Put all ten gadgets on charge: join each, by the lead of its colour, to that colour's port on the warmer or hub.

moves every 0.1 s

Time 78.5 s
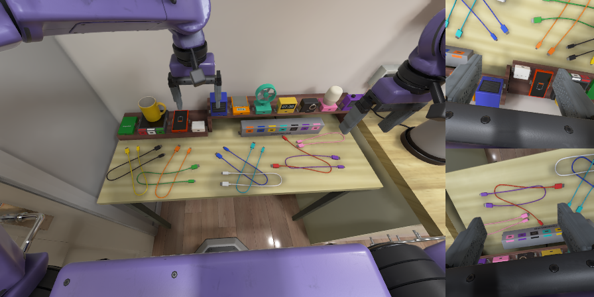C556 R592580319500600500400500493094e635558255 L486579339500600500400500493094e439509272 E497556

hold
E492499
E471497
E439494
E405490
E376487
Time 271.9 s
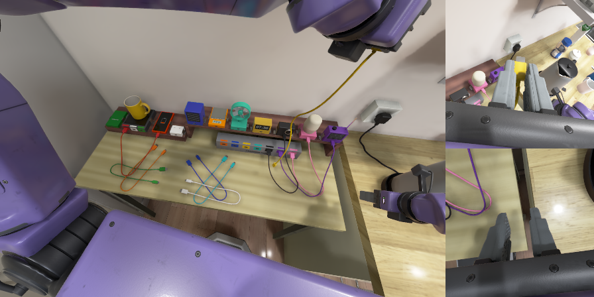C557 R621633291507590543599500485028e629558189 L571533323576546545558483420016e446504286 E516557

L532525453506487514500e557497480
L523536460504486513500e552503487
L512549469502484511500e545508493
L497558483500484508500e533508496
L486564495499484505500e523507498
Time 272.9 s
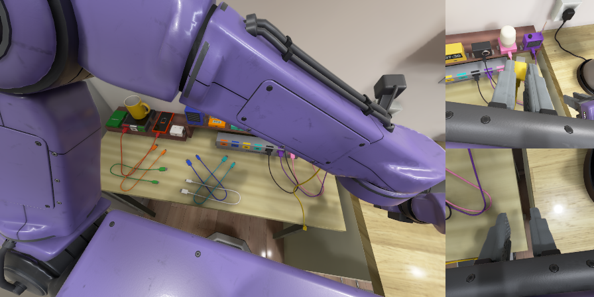C557 R621633291507590543599500485028e629558188 L570575310540560570587500450016e472508283 E516557

L465559517498489502500
L463557520498489501500
L462556521498490501500
L462556522498490501500
L462555522498490501500e509513513
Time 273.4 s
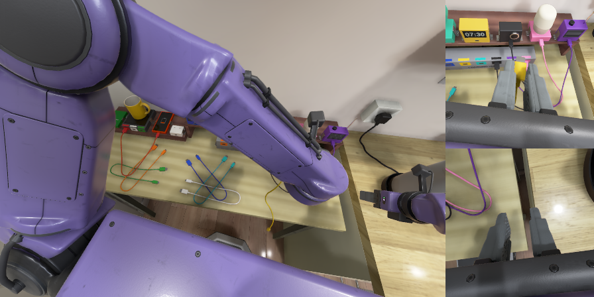C557 R621633291507590543599500485028e629558189 L556599318529562573593500463016e475512288 E516557

L462555521498490501500e511515513
L463555521498491501500e512517514
L464556521498492501500e513522518
L465557522499492500500e510529527
L467558522499493500500e506538535
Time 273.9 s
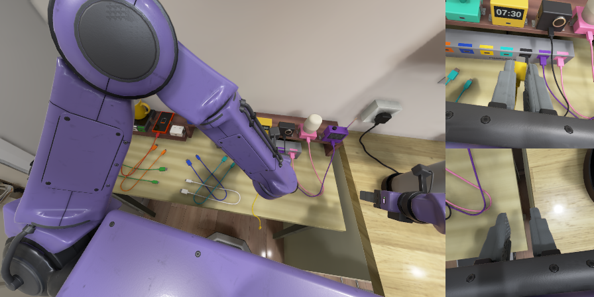C557 R621633291507590543599500485028e629558189 L541621327519564575597500476016e479520295 E516557

L469559521500494500500e505543537
L471559522500494500500e505545533
L474558522500495500500e501547533
L479552521500496500500e500544527
L484543519
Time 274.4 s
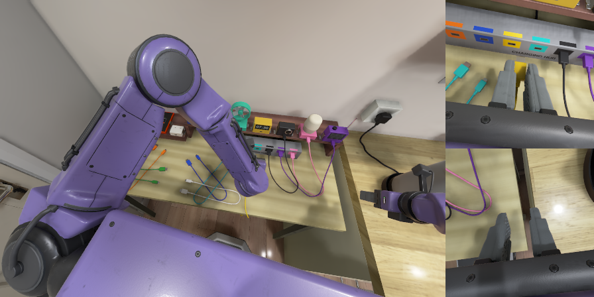C557 R621633291507590543599500485028e629558188 L529645336512564576599500484016e480538309 E516557

L491531517500498500500
L497521513
L500512509
L501507505
hold
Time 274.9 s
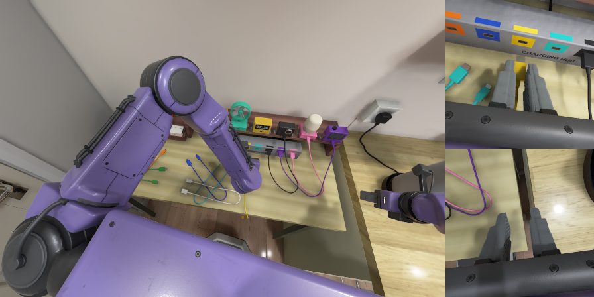C557 R621633291507590543599500485028e629558189 L527654341511564576599500485016e481546312 E516557

hold
hold
hold
hold
hold
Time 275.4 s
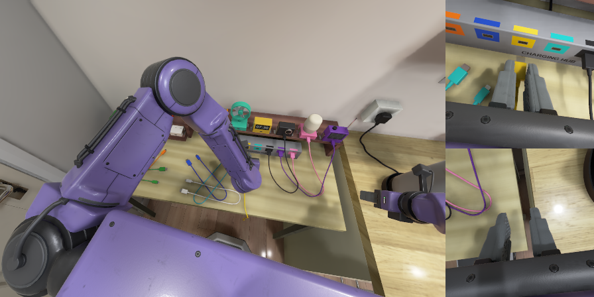C557 R621633291507590543599500485028e629558189 L527654341511564576599500485016e481546312 E516557

hold
hold
hold
hold
hold
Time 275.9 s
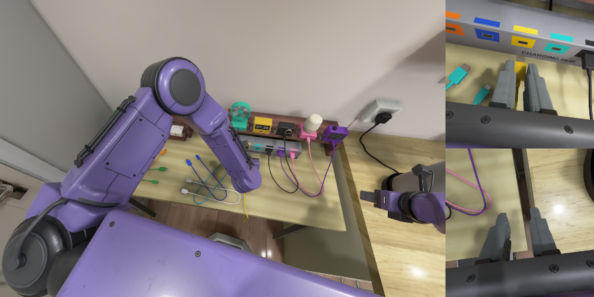C557 R621633291507590543599500485028e629558189 L527654341511564576599500485016e481546312 E516557

hold
hold
hold
hold
hold
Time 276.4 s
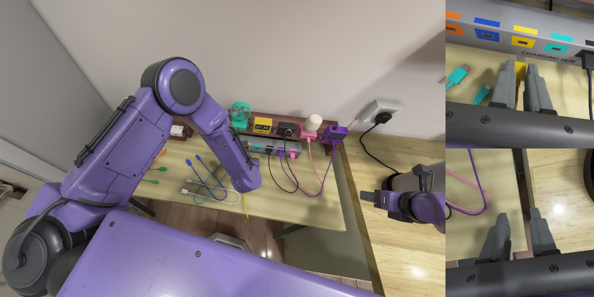C557 R621633291507590543599500485028e629558189 L527654341511564576599500485016e481546312 E516557

hold
L500500503
L500500507
L501500510500501500500
L501500511
L502499510
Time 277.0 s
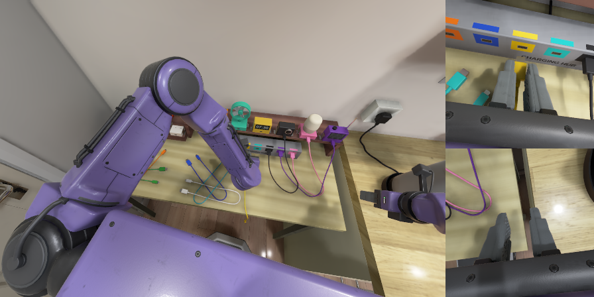C557 R621633291507590543599500485028e629558189 L528655344511564576599500485016e480547313 E516557

L501499509
L501499507
L501500507
L501500507
L501500508501500500500
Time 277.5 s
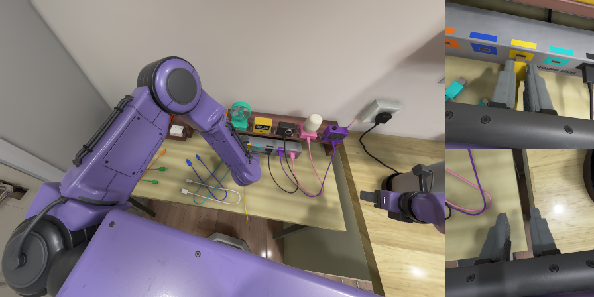C557 R621633291507590543599500485028e629558189 L528654347512564576599500485016e479547314 E516557

L501500510
L502500514502500499500
L502500518
L503500521503500499500
L503500521505499499500
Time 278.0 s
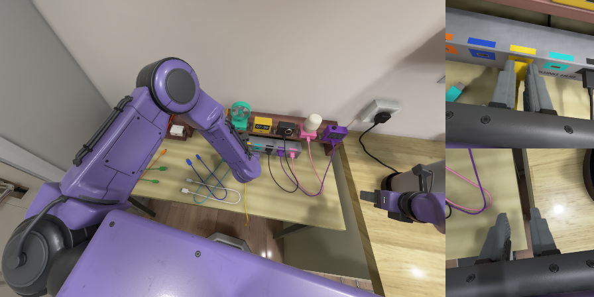C556 R621633292507590543599500485028e629558190 L529654351512564576599500484016e478548316 E516557

L502501518507499499500
hold
L502501517506500499500
hold
hold
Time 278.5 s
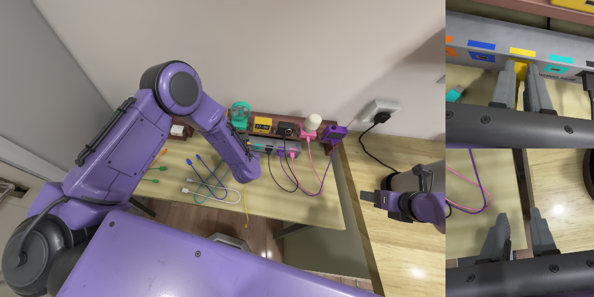C556 R621633292507590543599500485028e629558190 L529655351512562578599500484016e480549316 E516557

hold
hold
hold
hold
hold
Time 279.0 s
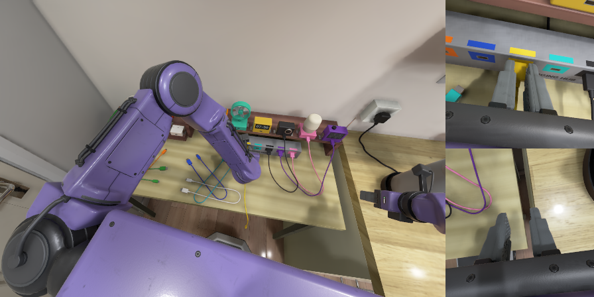C556 R621633292507590543599500485028e629558190 L529655351512561578599500484016e480549316 E516557

hold
hold
hold
L501501512501499500500e502499499
L501500506498499500500e500496499
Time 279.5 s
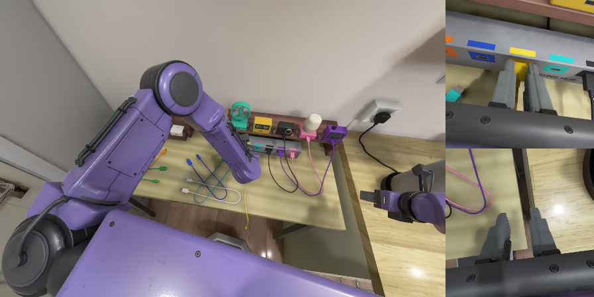C556 R621633292507590543599500485028e629558190 L529655351512562578599500484016e480549315 E516557

L500500501
L499500496498500500500
L498500492498500500500
L498500489
L497500485
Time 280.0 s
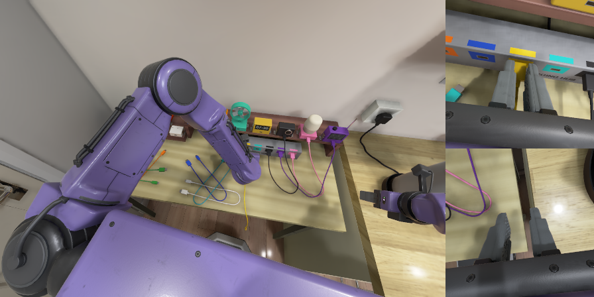C557 R621634291507590543599500485028e629558188 L528654348512563577599500485016e479547313 E516557

L497500481
L496500477
L496499475
L497489480
L498478485
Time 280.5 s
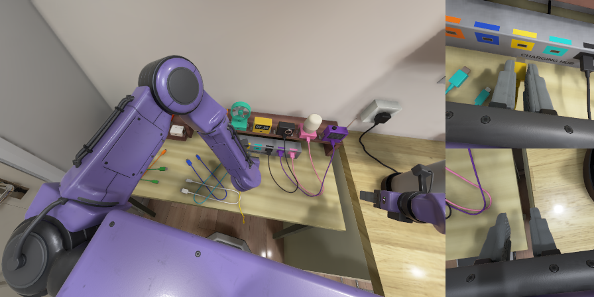C556 R621633291507590543599500485028e629558189 L527653342512564576599500485016e480546313 E516557

L502462486
L506447485e487459486
L510436485e483454482
L512432485e481455480
L514431486e478459480
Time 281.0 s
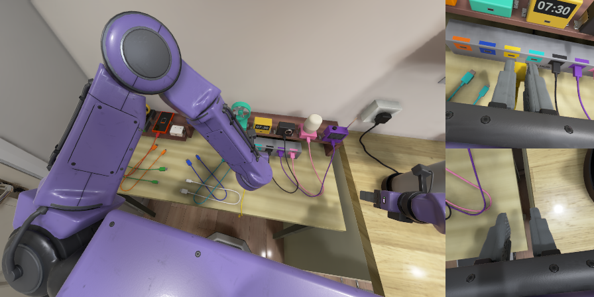C557 R621633291507590543599500485028e629558189 L530630336512564576599500485016e474531308 E516557

L516432487500501500500e478463480
L518433487e479466479
L521433486501502500500
L522433485501503500500
L524434484501503500500
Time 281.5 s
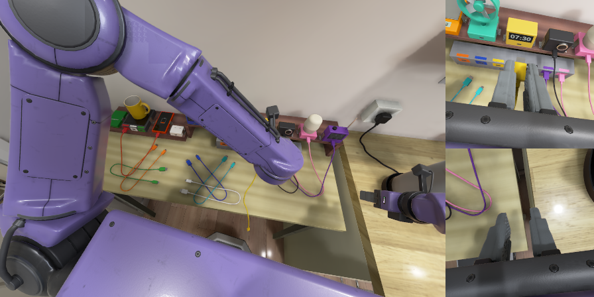C557 R621633291507590543599500485028e629558189 L538603330514564576598500482016e466517299 E516557

L525435484501504500500
L525435484501504500500
L526436484501504499500
L528436483501504499500
L532438482501504499500
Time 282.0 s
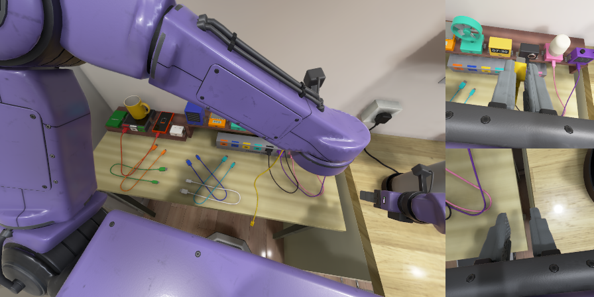C557 R621633291507590543599500485028e629558189 L549577323518563576597500477016e462510291 E516557

L536441481501505500500
L541446480501506500500e518493478
L545451479501506500500
L544458480501506500500
L541464481500505499500
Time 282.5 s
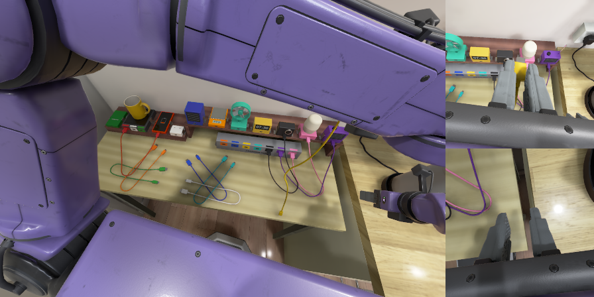C557 R621633291507590543599500485028e629558189 L566556315523562575595501470016e470508283 E516557

L534472485500505499500
L526478489
L518484493500503500500
L512489495
L507494497
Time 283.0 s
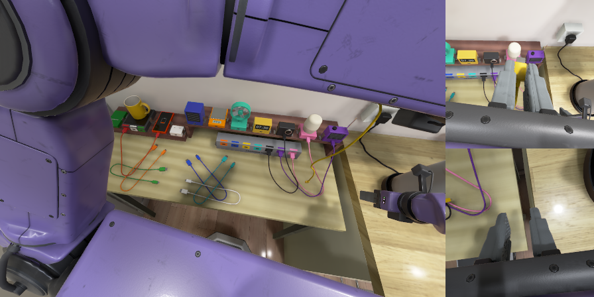C557 R621633291507590543599500485028e629558189 L575548311526563573594500466016e477509279 E516557

L504497498
hold
hold
hold
hold
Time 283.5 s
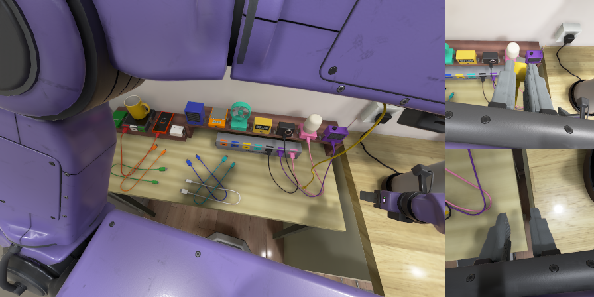C557 R621633291507590543599500485028e629558189 L576548311527563573594500466016e478509278 E516557

hold
hold
hold
hold
hold
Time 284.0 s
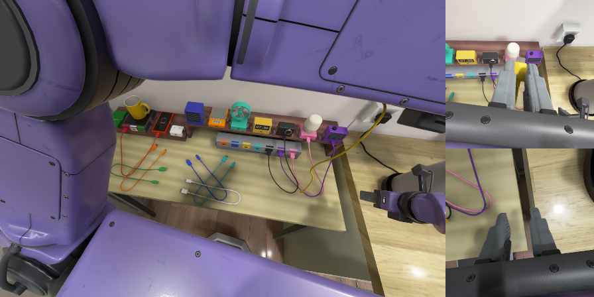C557 R621633291507590543599500485028e629558189 L576548311527563573594500466016e478509278 E516557

hold
hold
hold
hold
hold
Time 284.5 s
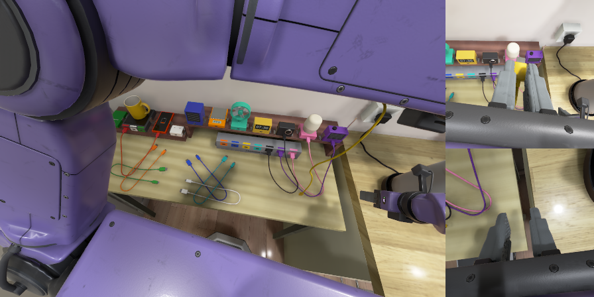C557 R621633291507590543599500485028e629558189 L576548311527563573594500466016e478509278 E516557

hold
hold
hold
hold
hold
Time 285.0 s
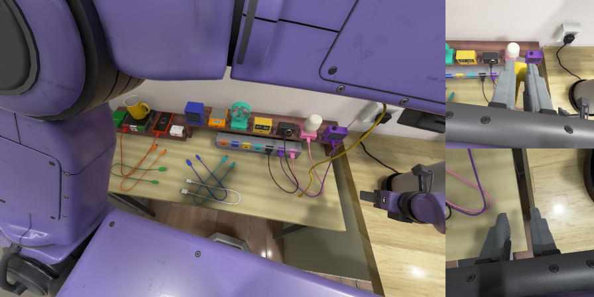C557 R621633291507590543599500485028e629558189 L576548311527563573594500466016e478509278 E516557

hold
hold
hold
hold
hold
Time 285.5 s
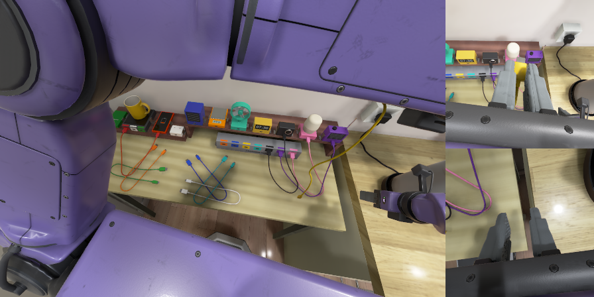C557 R621633291507590543599500485028e629558189 L576548311527563573594500466016e478509278 E516557

hold
hold
hold
hold
hold
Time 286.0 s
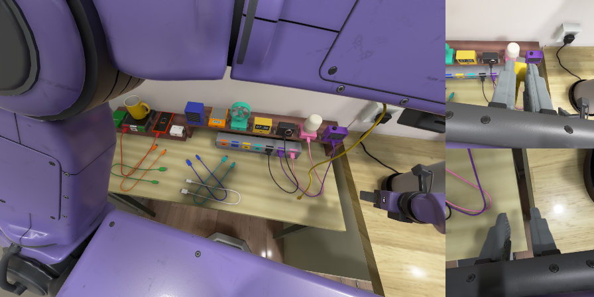C557 R621633291507590543599500485028e629558189 L576548311527563573594500466016e478509278 E516557

hold
hold
hold
hold
hold
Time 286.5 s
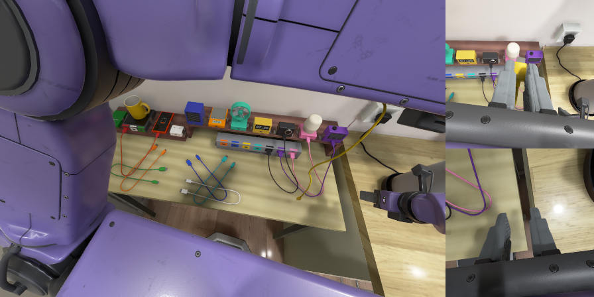C557 R621633291507590543599500485028e629558189 L576548311527563573594500466016e478509278 E516557

hold
hold
hold
hold
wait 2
L498507501500499499500
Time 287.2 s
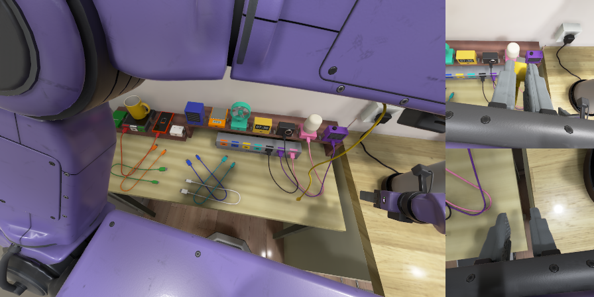C557 R621633291507590543599500485028e629558189 L576548311527563573594500466016e478509278 E516557

L495516501500498499500
L491529503500496500500
L487539505500494500500
L480546508500493500500
L474550510500493500500
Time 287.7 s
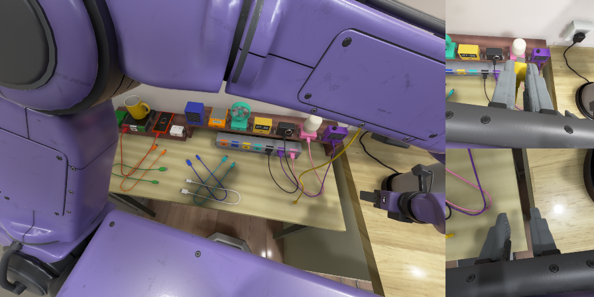C557 R621633291507590543599500485028e629558189 L573559312523562575596500471016e478510280 E516557

L467550513499493500500
L463550514499493501500e489501513
L461548516499494501500e489501513
L462548516499494501500
L463548516499495500500
